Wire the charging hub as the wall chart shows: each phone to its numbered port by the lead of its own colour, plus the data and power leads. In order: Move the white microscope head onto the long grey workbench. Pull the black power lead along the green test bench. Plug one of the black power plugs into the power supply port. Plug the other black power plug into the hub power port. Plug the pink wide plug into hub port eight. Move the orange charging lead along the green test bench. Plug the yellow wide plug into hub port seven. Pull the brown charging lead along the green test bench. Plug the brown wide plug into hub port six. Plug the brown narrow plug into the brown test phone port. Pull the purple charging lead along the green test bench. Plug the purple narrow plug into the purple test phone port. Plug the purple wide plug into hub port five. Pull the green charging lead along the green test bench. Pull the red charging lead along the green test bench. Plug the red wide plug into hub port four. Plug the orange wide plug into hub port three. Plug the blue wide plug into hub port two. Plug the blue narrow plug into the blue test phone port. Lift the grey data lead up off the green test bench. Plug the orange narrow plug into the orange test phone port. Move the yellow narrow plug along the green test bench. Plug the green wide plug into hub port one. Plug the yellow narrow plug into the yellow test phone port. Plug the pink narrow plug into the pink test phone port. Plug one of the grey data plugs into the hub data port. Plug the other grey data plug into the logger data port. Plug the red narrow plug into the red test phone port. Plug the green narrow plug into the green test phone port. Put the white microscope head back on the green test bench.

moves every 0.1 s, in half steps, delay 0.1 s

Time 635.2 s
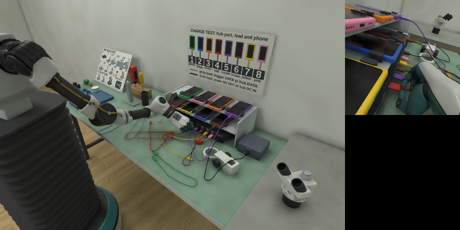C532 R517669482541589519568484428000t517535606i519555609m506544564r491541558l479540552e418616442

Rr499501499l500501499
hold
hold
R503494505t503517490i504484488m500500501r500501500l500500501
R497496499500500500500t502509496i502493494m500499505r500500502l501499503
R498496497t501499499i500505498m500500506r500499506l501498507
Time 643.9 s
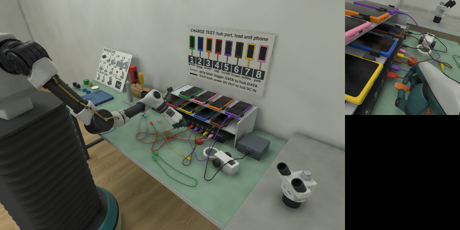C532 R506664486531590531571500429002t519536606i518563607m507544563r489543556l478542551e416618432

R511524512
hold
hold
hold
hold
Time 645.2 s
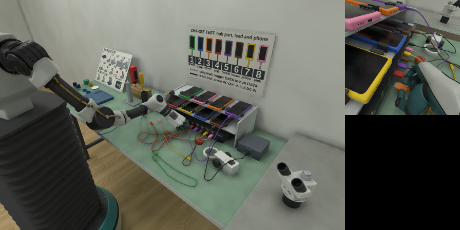C532 R510669489532590530573498431002t519536606i518563607m507544563r489543556l478542551e416618438

R506496508
R504496507
R503498505500500500500
R503498505
hold
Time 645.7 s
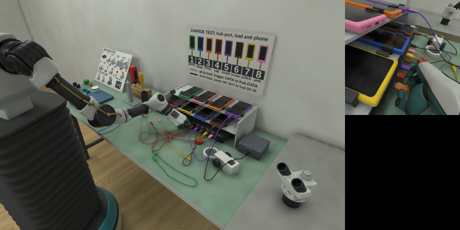C532 R512669490532590530572497431002t519536606i518563607m507544563r489543556l478542551e417617441

R501496504500500500500
hold
hold
R501496504496506493500
R503494508491512489500
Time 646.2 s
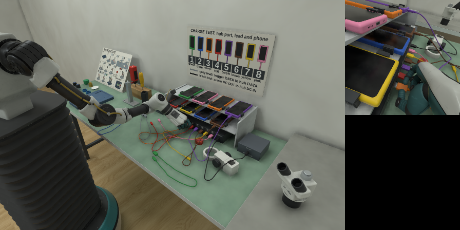C532 R512669491532590529572497431002t518536606i518563607m507544563r489543556l478542551e417616442

R504492509489514488500
R505492511492512488500
R504492509494506492500
hold
R503492505501500497500
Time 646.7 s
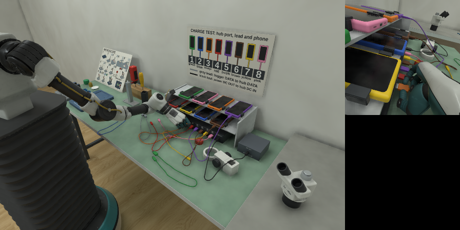C532 R512669492542589519564485425002t515537605i518564607m507544563r489543556l478542551e416615450

hold
hold
hold
Rt505515491m500501500
R502494503t504512494i502487493
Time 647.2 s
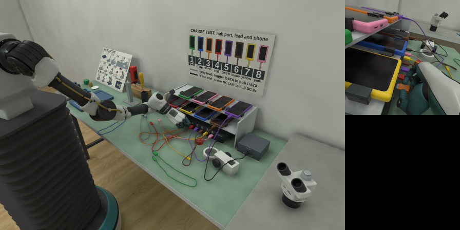C532 R513669492543588519564485425002t516537605i518563607m507544563r489543556l478542551e416615450

R500496500t501504498i501495498m500499500
R499496498500500500500t500499500i500501500m500499500
Rt500498501i500502500
hold
R497496499
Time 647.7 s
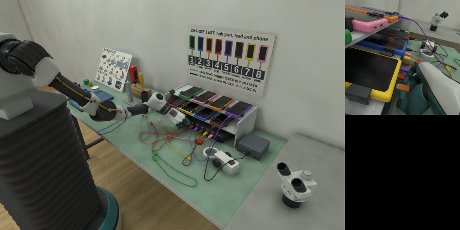C532 R513669492543588519564485425004t516535606i518565607m507544563r489543556l478542551e416615450

Ri500499500
Rt500500499
hold
R498496497i500499500
R492498488500496500500
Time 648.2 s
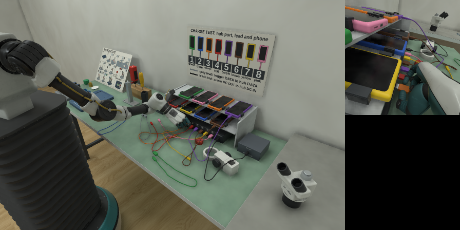C532 R513669492543588519564485425004t516535605i518564607m507544563r489543556l478542551e415615450

R488498482498494501500
R484500477498492501500
R486498478498492501500
R490498485
Rt499501500
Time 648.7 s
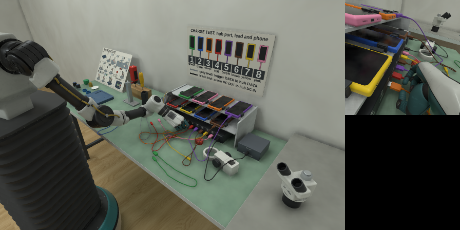C532 R510669487541589520568485429004t516535605i518564607m507544563r489543556l478542551e414618442

Rt500499500m500500501r500500501l500500501
Rt502502501i501496500m500499511r501498510l501497509
hold
Ri500496501r500499507
Rt500501500i500496500
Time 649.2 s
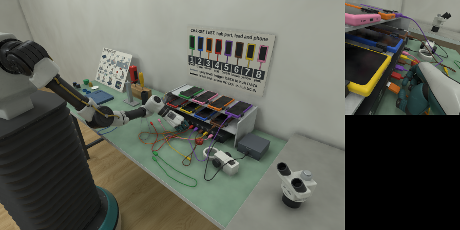C532 R510669487541589520568485429000t517536606i519560607m507543573r490541565l479539559e414619441

Rt500501500i500495500
Rt500501500i501495500
Rt500502500i501495500
Rt500502500i501495500
Rt500503500i500497500
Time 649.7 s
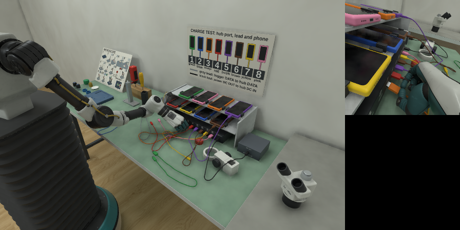C532 R510669487541589520568485429000t517538606i519553608m507543574r490540566l479539560e414619441

R497494499t500504500
R498490501t500504500
R501490502t500502499i500497498m500500499r500500499l500501499
R503492505i501496498m500500497r500500497l500500498
R503496505l501500497
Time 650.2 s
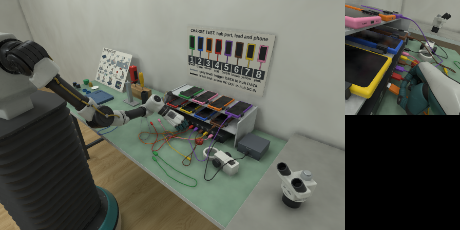C532 R510669487541589520568485429000t517540607i519552608m507543573r490541565l479539559e414618441

R504496507t501502498m500500497r500500497l501500497
R504494507m500500498r500501497
R503494508m500501498l500501499
R502496506l500501499
R503494505
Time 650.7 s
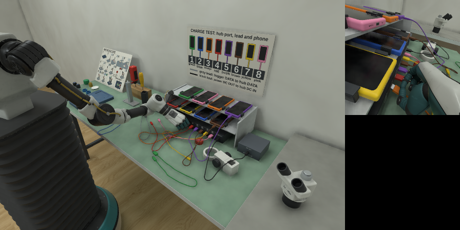C532 R512668489541589520568485429000t518540606i520551608m507544569r490541561l479540556e415617444

R502494503m500500499
Rt500502499i500498498
hold
hold
R490490492t500501499i500500499m500500501
